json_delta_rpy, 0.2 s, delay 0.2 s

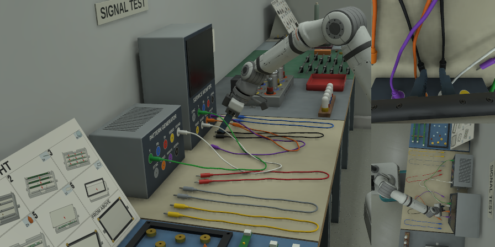R 621 -320 35, 51 0 -86, 0 100 0, 23. Camera 380 1316 631, 21 -92 -33, -98 -20 -7

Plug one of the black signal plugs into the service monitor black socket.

{"arm": {"position": {"x": 1.9, "y": -7.0, "z": -8.2}}}
